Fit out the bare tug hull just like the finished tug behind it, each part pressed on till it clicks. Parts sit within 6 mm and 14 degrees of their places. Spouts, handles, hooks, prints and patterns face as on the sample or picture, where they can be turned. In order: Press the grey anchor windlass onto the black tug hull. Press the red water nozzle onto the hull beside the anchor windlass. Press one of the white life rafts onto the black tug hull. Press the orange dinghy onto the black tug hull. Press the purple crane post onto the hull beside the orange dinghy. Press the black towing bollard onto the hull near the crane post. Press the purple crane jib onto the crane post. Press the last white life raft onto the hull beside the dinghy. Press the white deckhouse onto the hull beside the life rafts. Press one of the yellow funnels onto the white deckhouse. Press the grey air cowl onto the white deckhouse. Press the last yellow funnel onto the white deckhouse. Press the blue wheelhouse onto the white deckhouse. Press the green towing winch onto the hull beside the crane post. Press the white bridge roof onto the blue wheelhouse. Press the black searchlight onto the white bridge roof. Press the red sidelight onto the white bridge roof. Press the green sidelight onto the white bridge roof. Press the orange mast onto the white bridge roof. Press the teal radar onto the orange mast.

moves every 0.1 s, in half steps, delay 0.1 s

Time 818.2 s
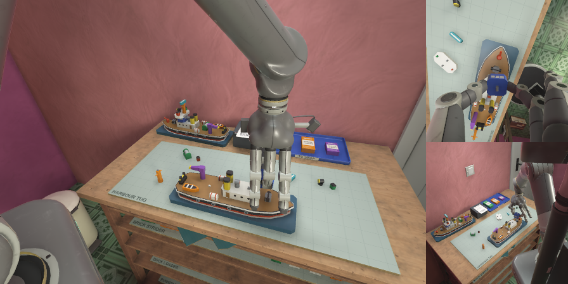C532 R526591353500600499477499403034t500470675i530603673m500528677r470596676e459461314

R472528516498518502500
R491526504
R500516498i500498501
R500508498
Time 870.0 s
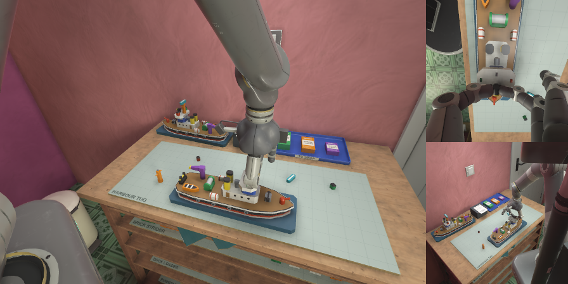C532 R525597355501600503534497594008t500482657i530597676m500513659r470595676e476462298

hold
hold
R502500500t500503499m500494498
R502498500t500501499m500498499
Rt500499500m500501500
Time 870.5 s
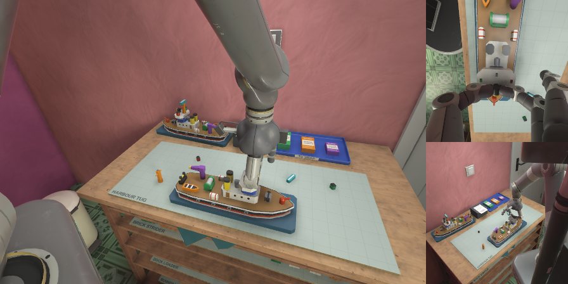C532 R525597355501600503533497594009t500481657i530597676m500514660r470595676e476462298

Rt500498500m500502500
Rt500497500m500503500
R500498500t500496500m500504500
Rt500494500i500514492m500507500r500514492
Rt500497500i500517490r500519489
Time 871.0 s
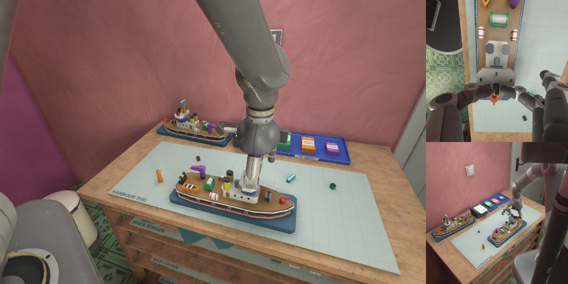C532 R525597355501600503534497594018t500477658i530600674m500518660r470598675e475462298

Ri500516490r500523486
R500496500t500497500i500514490m500505500r500516489
R500484500t500495500i500511491m500505500r500510492
R493474507i500508493r500505495
